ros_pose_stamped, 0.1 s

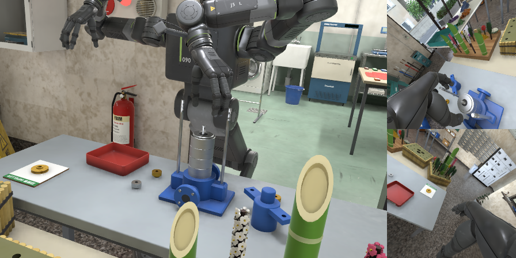R 291 -340 323, 0 0 -100, 100 0 0, 96, tips 15 -12 123, 21 106 124, 4 106 125, -13 107 122, -28 104 102. L 462 249 249, 0 0 -100, -40 -92 0, 70, tips 15 -4 124, 24 -90 125, 6 -89 125, -10 -40 66, -22 -39 59. Base. Camera 1181 615 455, -83 -46 -31, -50 86 7
right_pose: {position: {x: 0.2911, y: -0.3402, z: 0.3229}, orientation: {x: -0.707, y: -0.707, z: -0.001, w: 0.000}}
right_gripper: {position: 0.0960}
right_thumb: {thumb_x: 0.0149, thumb_y: -0.0120, thumb_z: 0.1231}
right_index: {index_x: 0.0211, index_y: 0.1056, index_z: 0.1242}
right_middle: {middle_x: 0.0039, middle_y: 0.1063, middle_z: 0.1253}
right_ring: {ring_x: -0.0125, ring_y: 0.1067, ring_z: 0.1216}
right_little: {little_x: -0.0282, little_y: 0.1044, little_z: 0.1022}
left_pose: {position: {x: 0.4622, y: 0.2486, z: 0.2488}, orientation: {x: -0.979, y: 0.202, z: 0.000, w: 0.001}}
left_gripper: {position: 0.0699}
left_thumb: {thumb_x: 0.0148, thumb_y: -0.0044, thumb_z: 0.1242}
left_index: {index_x: 0.0236, index_y: -0.0895, index_z: 0.1254}
left_middle: {middle_x: 0.0058, middle_y: -0.0891, middle_z: 0.1249}
left_ring: {ring_x: -0.0097, ring_y: -0.0401, ring_z: 0.0660}
left_little: {little_x: -0.0217, little_y: -0.0394, little_z: 0.0595}
base: {forward: 0.0000, left: 0.0000, turn_left: 0.000}

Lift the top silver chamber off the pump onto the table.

right_pose: {position: {x: 0.2912, y: -0.3399, z: 0.3230}, orientation: {x: -0.707, y: -0.707, z: 0.000, w: 0.000}}
left_pose: {position: {x: 0.4621, y: 0.2488, z: 0.2084}, orientation: {x: -0.979, y: 0.202, z: 0.000, w: 0.001}}
left_gripper: {position: 0.0704}
left_thumb: {thumb_x: 0.0147, thumb_y: -0.0047, thumb_z: 0.1242}
left_index: {index_x: 0.0238, index_y: -0.0898, index_z: 0.1248}
left_middle: {middle_x: 0.0058, middle_y: -0.0893, middle_z: 0.1249}
left_ring: {ring_x: -0.0098, ring_y: -0.0401, ring_z: 0.0653}
left_little: {little_x: -0.0213, little_y: -0.0393, little_z: 0.0588}
base: {forward: -0.0001, left: 0.0000, turn_left: 0.000}
